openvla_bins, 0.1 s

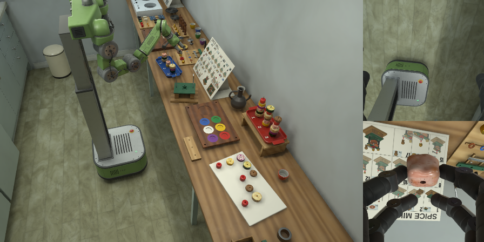R -4 -516 1948, 50 38 78, -50 -61 62, 30, tips 18 -23 147, 18 23 146, -18 16 144, -18 -15 145. L -693 -851 2441, 0 70 71, 93 -26 26, 126, tips 18 74 147, 18 -74 147, -18 -74 147, -18 74 147. Base. Camera 2141, 0 -70 -71

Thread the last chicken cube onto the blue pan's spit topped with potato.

119 126 146 128 132 132 30 128 128 128 128 128 128 128 128 128 128 128 128 128 128 128 128 128 128 255 128 128 128 128 128 128 128 128 128 128 128 128 128 128 128
